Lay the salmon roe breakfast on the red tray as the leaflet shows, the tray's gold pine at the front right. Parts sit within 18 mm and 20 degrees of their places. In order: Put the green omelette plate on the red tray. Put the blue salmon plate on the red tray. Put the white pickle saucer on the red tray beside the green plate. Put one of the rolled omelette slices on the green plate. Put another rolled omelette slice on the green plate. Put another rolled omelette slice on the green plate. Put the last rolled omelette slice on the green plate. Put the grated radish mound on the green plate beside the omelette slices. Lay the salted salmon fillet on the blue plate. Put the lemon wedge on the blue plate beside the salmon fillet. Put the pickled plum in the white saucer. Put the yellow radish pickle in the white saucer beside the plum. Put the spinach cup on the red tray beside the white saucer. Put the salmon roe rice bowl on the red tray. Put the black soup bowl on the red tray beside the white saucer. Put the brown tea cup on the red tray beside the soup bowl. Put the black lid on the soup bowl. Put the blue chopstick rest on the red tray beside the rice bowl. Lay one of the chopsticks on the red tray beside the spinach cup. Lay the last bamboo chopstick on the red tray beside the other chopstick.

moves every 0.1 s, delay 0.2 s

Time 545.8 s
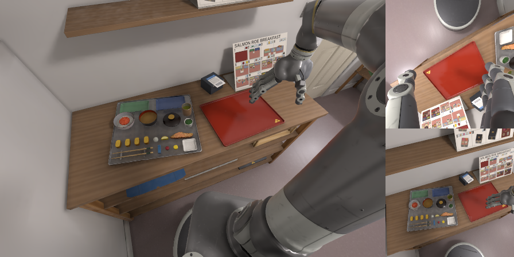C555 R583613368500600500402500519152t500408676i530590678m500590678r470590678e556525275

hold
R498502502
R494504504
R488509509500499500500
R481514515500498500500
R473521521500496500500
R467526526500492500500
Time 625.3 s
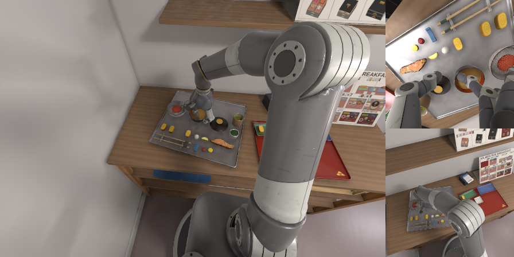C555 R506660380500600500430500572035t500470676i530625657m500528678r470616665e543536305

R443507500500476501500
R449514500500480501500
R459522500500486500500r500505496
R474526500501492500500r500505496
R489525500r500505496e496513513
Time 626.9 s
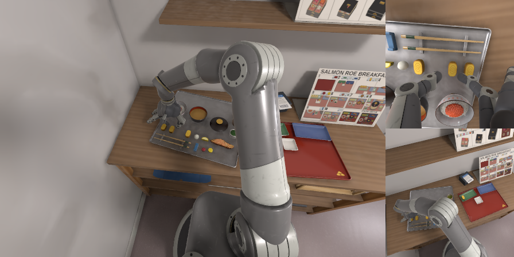C555 R471676381500600500405500530035t500470676i530625657m500528678r470625657e528551323

R499510499
R500505499
R503502499
R506500499
R508500498
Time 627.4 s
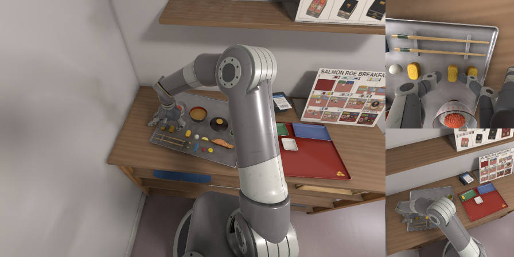C555 R471682380500600500405500530035t500470676i530625657m500528678r470625657e527554325

R509500497
R508500497
R506500498
R501503500
R497506501
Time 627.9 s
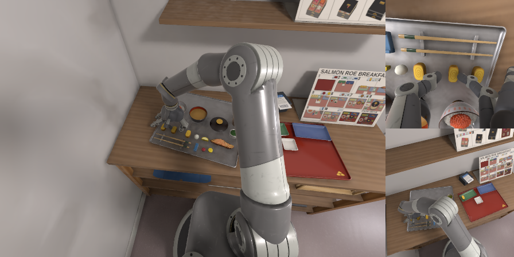C555 R475682379500600500405500530035t500470676i530625657m500528678r470625657e529552324

R497507501
R498505501
hold
hold
hold
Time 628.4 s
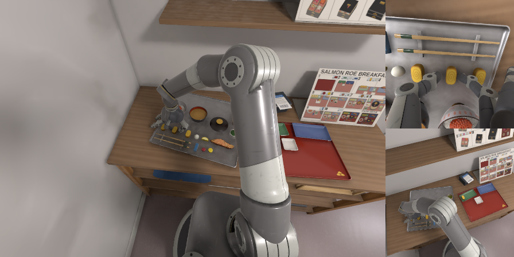C555 R474685380500600500405500530035t500470676i530625657m500528678r470625657e529554325

Rt500505500m500492500
Rm500490500
Rm500496500
Rt500505500m500496500
Rt500499500m500499500
Rt500502499i500499501m500495498r500498502
Rt500502499i500495504m500494498r500493506
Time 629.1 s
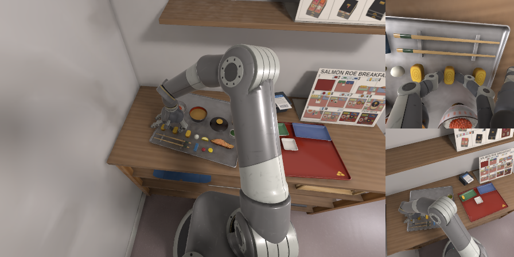C555 R474685380500600500405500530023t500475676i530625657m500521678r470625657e529554325

Rt500504499i500493506
Ri500493506r500492506
Ri500492506r500492506
Rr500492506
Rr500492505
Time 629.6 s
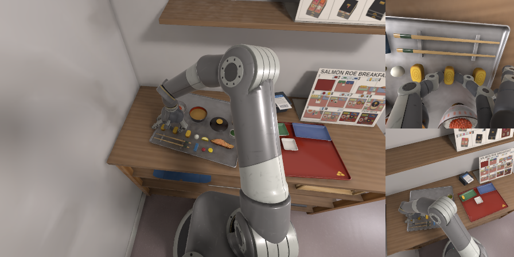C555 R474685380500600500405500530021t500475675i530618663m500519677r470616664e529554325

Ri500495503
R500497500i500495503r500496502
R500492500i500495503r500498501
R501483500i500496503r500498501
R501472500
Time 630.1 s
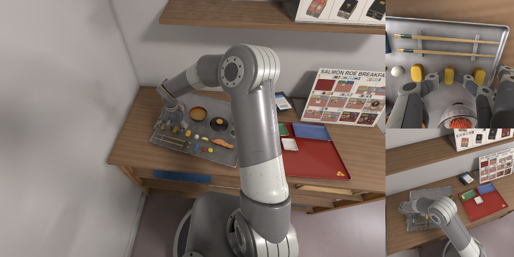C555 R474684380500600500405500530020t500476675i530609669m500519677r470607670e529554325

R509463500
R521457500500499500500
R536460500499497500500t500503499i500501499m500496499
R549470500499496500500
R558483500499496500500
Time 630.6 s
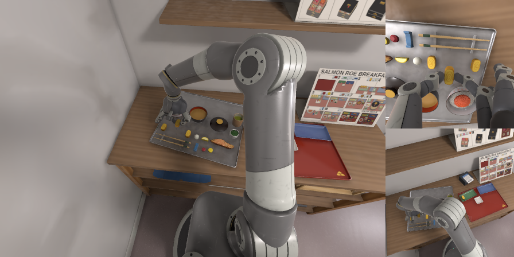C555 R481666380500600501404500529020t500476675i530606671m500519677r470605671e534545317

R562492500499496500500i500499500
R563498501499495500500
R562500501500495499500
R562500500500496499500
R562499500500496500500
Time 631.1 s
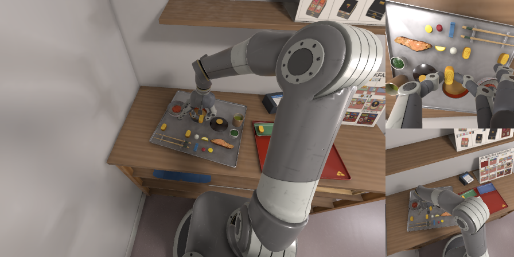C555 R513659380499600500402499520020t500476675i530605671m500519677r470605671e548536306

R562500500499496500500
R562500501499495499500
R561500501500495499500
R562500500500496499500
R562500500500496499500
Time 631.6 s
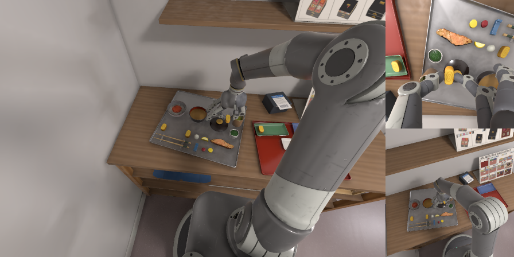C555 R548659380500600500401500511020t500476675i530605671m500519677r470605671e560534299

R562500501500496500500
R562501500500496500500
R562502500500495499500
R561505501500495499500e527512500
R560510501500496499500
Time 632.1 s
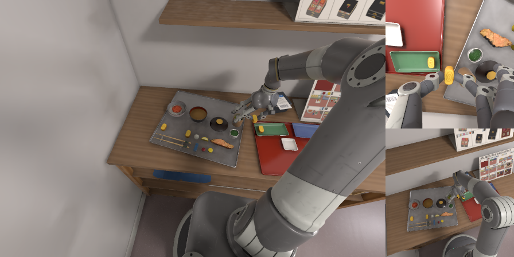C555 R583659380499600500400499502020t500476675i530605671m500519677r470605671e572537297

R553519500500497500500
R540529500500498500500
R524533500501499499500
R510529500
R501520500
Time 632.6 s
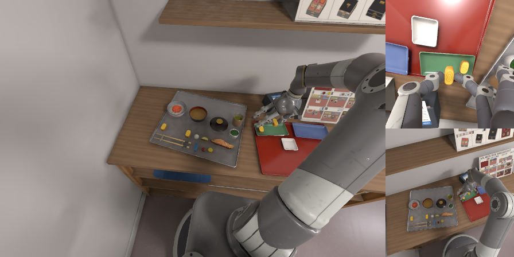C555 R611669380499600499400499496020t500476675i530605671m500519677r470605671e588546300

R498511500
R499504500
hold
R500500500
hold
hold
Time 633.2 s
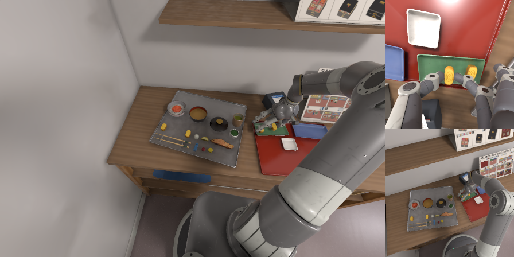C555 R612677380500600500400500495020t500476675i530605671m500519677r470605671e591550303

R499505500
R499510500
R499512500
R499511499
R499508499
R500505500
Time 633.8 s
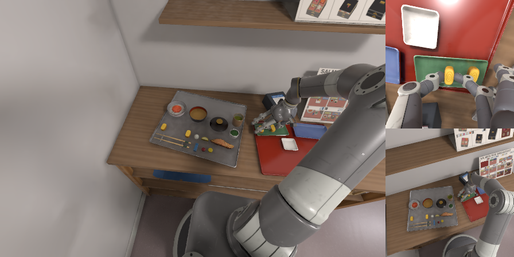C555 R612681380500600500400500495020t500476675i530605671m500519677r470605671e592551304

hold
hold
hold
Rt500501500m500498500
Rt500499500m500499500
Rt500498500m500501500
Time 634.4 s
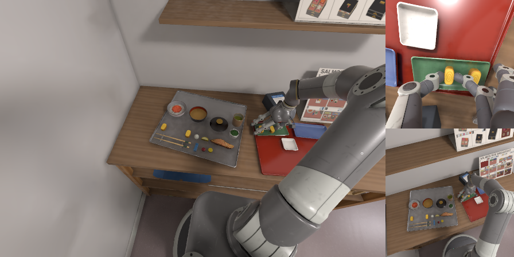C555 R612683380500600500400500495020t500476675i530605671m500519677r470605671e592552305

Rt500497500m500503500
Rt500497500m500504500
Rt500497500
Rt500499500i500507496m500504500r500507496
Ri500512492r500512492
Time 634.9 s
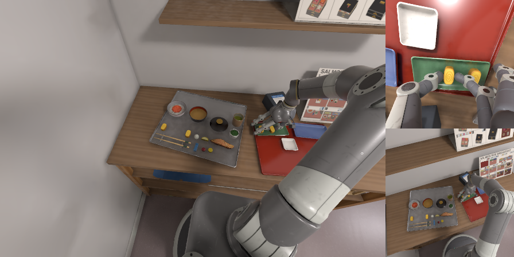C555 R612683380500600500400500495026t500473675i530605671m500522678r470605671e592552305

Ri500514491m500503500r500515490
Rt500499500i500512491r500512491
Ri500508494r500507494
Ri500504496r500504497
R500499500500500502500i500503498
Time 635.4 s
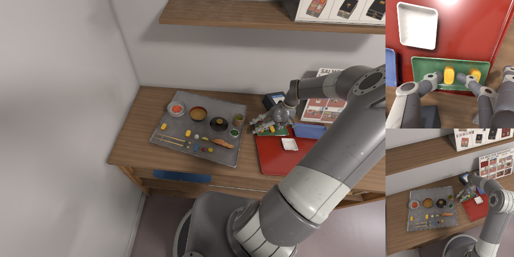C555 R612683380500600500400500495031t500472676i530621660m500526678r470621660e592552305

R501498500499500507500
R503497500499500511500
R504497500499500514500
R503497500500500514500
R502497500500500512500
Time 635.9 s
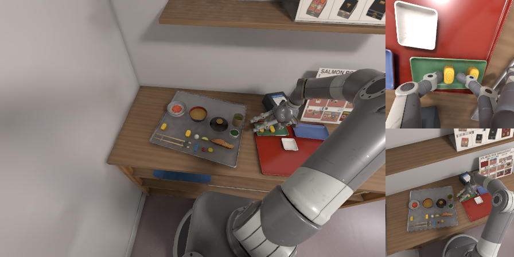C555 R612682380488599499401488495032t500471676i530624657m500526678r470624657e597555303

R500498500500500509500
R496499500
R491500500
R489500500
R488500499
